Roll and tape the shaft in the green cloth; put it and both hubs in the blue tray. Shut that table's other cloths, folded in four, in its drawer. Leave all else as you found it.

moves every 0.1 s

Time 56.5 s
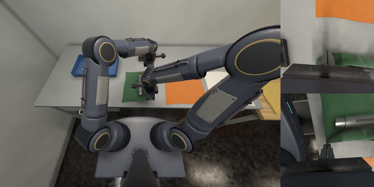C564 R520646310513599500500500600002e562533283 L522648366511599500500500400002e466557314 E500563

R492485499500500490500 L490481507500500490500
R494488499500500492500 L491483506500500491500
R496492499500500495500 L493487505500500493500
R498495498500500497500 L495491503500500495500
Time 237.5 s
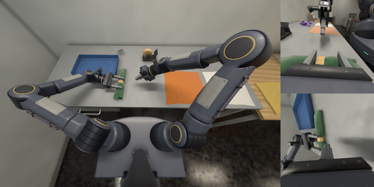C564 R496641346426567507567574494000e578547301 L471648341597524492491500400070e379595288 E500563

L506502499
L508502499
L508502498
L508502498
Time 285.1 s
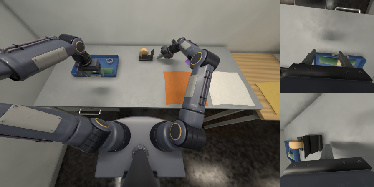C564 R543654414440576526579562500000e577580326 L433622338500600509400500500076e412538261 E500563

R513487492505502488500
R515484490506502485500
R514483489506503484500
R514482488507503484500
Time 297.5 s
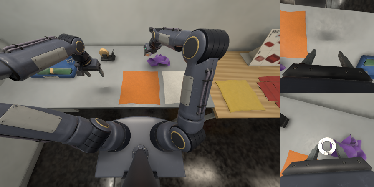C564 R519631402481587545592500539055e550548307 L433622338499600509400499500076e411538261 E500563

B500544501
B500551501
B499557501
B499561501
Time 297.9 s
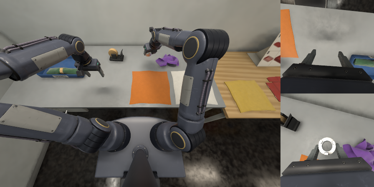C564 R519631402481587545592500539055e551548307 L433622338500600509400500500076e412538261 E500563

B500566501
B500569501
B500571501
B500573501
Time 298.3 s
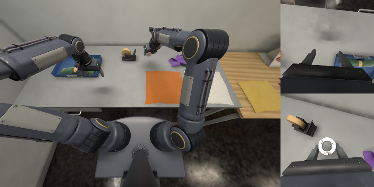C564 R519631402481587545592500539055e551548307 L433622338500600509400500500076e412538261 E500563

B500573501
B499573501
B499570501
B500568501
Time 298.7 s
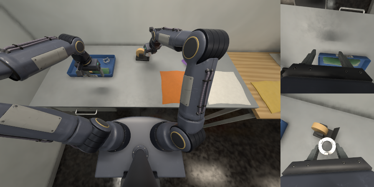C564 R519631402481587545592500539055e551548307 L433622338500600509400500500076e412538261 E500563

B500566501
B500559501
B499555501
B500548501
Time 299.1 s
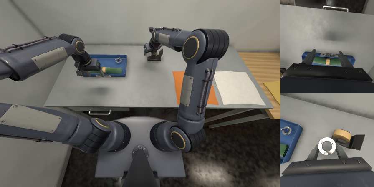C564 R519631402481587545592500539055e551548307 L433622338500600509400500500076e412538261 E500563

B500542500
B500533500
B499526500
B500517501
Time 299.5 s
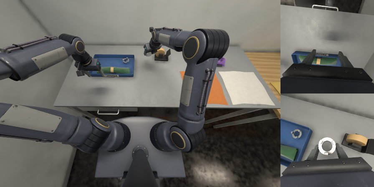C564 R519631402481587545592500539055e552548307 L434622338500600509400500500076e413538261 E500563

B500509500
hold
hold
hold
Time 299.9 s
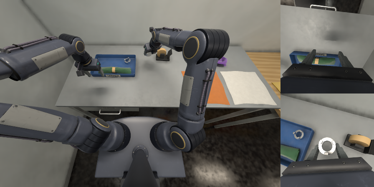C564 R519631402481587545592500539055e551548307 L433622338500600509400500500076e412538261 E500563

hold
hold
hold
R496499499
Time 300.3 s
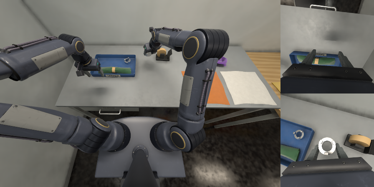C564 R519631402481587545592500539055e551548307 L433622338500600509400500500076e412538261 E500563

R490499499
R480500499
R472501499500499500500
R461501499
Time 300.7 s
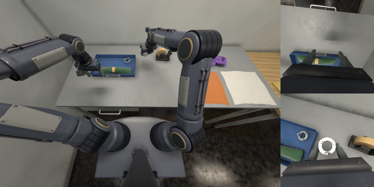C564 R511632402481587544592500539055e546549308 L433622338500600509400500500076e412538261 E500563

R453502500500499500500
R450502500501498500500
R449502500
R448501499
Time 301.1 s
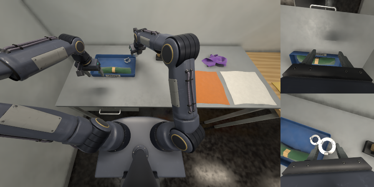C564 R491633402480587544591500541055e533554309 L433622338500600509400500500076e412538261 E500563

R448501499500499500500
R447502499500498500500
R448503500
R450504500500498501500
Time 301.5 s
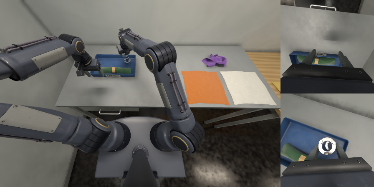C564 R468634402480588544590500543055e520563311 L433622338500600509400500500076e412538261 E500563

R455505500
R465510499
R475515499
R487520500
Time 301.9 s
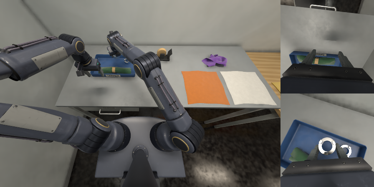C564 R453639402479588543590500544055e510575313 L433622338500600509400500500076e412538261 E500563

R494523500
R498525499
R500523498
R501517499
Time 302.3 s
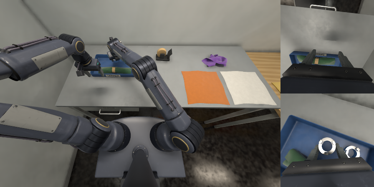C564 R451649402479588543590500544055e508580315 L433622338500600509400500500076e412538261 E500563

R502511499
R502508499
R501508499
R501507499
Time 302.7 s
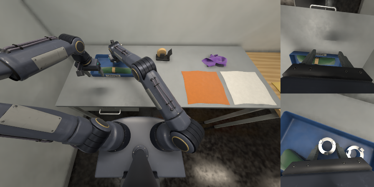C564 R451654403479588543590500544055e508582315 L433622338500600509400500500076e412538261 E500563

R501506499
hold
hold
hold
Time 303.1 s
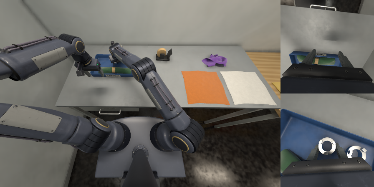C564 R451656403479588543590500544055e507583315 L433622338500600509400500500076e412538261 E500563

hold
R501499498500499500521
hold
R501499499
hold
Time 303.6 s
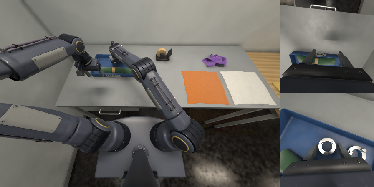C564 R451656403478588543589500545075e508583316 L433622338500600509400500500076e412538261 E500563

R501499499
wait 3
R501494498
R501488498
R502479497
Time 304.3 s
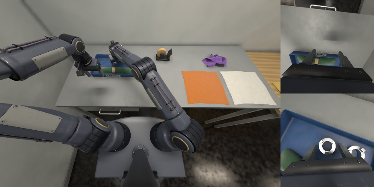C564 R451654402478588543589500545076e508582315 L433622338500600509400500500076e412538261 E500563

R503472496
R506467494
R511467492500501500500
R522472489498503499500
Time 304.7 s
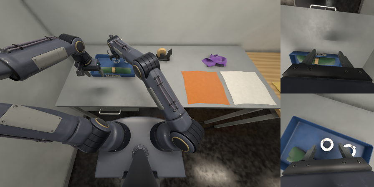C564 R453642400478588543590500544076e510573312 L433622338500600509400500500076e412538261 E500563

R533477486496506499500
R544484483495507499500
R550489481494508499500
R554491480494508498500
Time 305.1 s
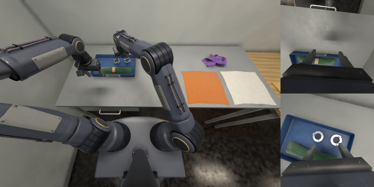C564 R469634394483590539593502536076e519558307 L433622338500600509400500500076e412538261 E500563

R553492480494508498500
R552492480494508498500
R554492479494508499500e523478486
R553492479494508499500e523480486
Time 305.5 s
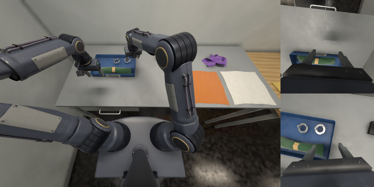C564 R491631386489594533597502524076e530547301 L433622338500600509400500500076e412538261 E500563

R552492480494508498500
R554492480493509498500
R553492480493508498500
R551491480494508498500
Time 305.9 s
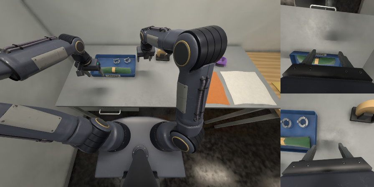C564 R513628378495597526599502513076e541540295 L433622338500600509400500500076e412538261 E500563

R549492481495507498500
R544493482495507499500
R536494486495506499500
R526495490497504499500
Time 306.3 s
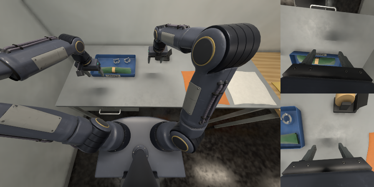C563 R531625371499598519600501503076e549536290 L433622338500600509400500500076e412538261 E500563

R515497494498502499500
R508499496
hold
hold
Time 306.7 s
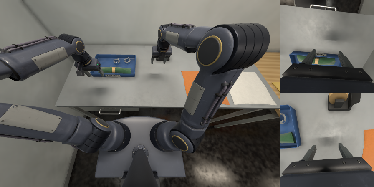C564 R535625370500598517600500501076e551536289 L433622338500600509400500500076e412538261 E500563

R500499499
hold
B496497505
B488491513
B479483523
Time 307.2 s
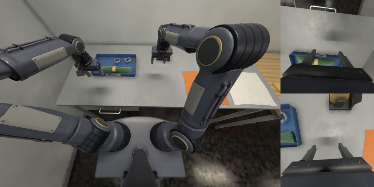C564 R535625369500599517600500501076e552535288 L433622337500600509400500500076e413538260 E500563

B472476531
B465470539
B459464546
B455460552
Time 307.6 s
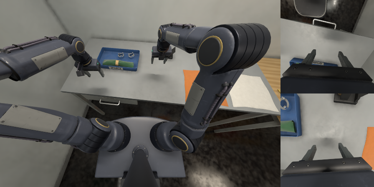C564 R535625369500599517600500501076e552535289 L433622337500600509400500500076e412538261 E500563

B450456558
B449455559
B449454559
B449454559
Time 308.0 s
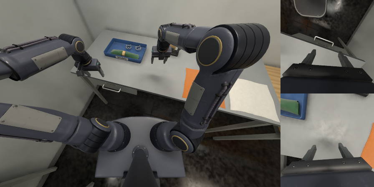C563 R535625370500599517600500501076e552536289 L433622338500600509400500500076e412538261 E500563

B451457556
B453459554
B458463549
B464468541
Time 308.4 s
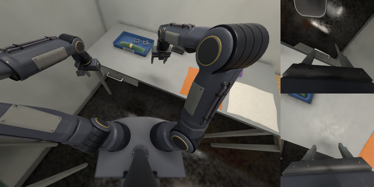C563 R535625370500598517600500501076e551536290 L433622338500600509400500500076e412538262 E500563

B471475532
B478482525
B487490515
hold
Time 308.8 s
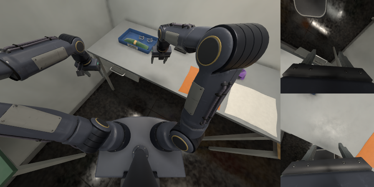C563 R535625370500598517600500501076e551536290 L433621338500600510400500500076e411538262 E500563

hold
hold
hold
hold
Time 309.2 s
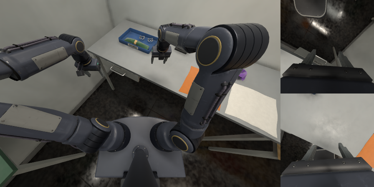C564 R535625370500599517600500501076e551536289 L433622338500600509400500500076e412538261 E500563

L501501500501499499460
L502504503502498498500
L503509506504495496500
L504512509505493494500
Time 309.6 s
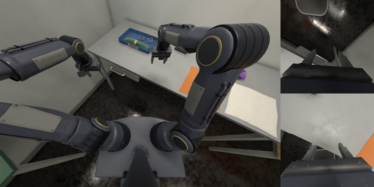C564 R535625370500598517600500501076e551536289 L434624339502599512400503496069e411539262 E500563

L505517512507491492500
L505520514508490490500
L506521516509489490500
L506521516510489490500
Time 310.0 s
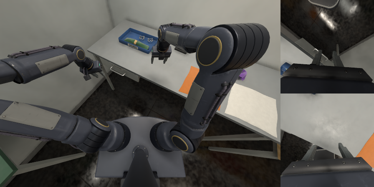C564 R535625370500598517600500501076e551536289 L436632345512596523403517483036e408541264 E500563

L506522517510489490500
L505522516510488489500
L506520516509488489500
L506520516509489490500
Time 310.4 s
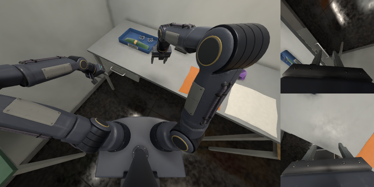C564 R535625370500598517600500501076e551536289 L438641353521590539411534471036e403545268 E500563

L506521517510489490500
L505520516510488490500
L504520516509488490500
L505520516509489490500
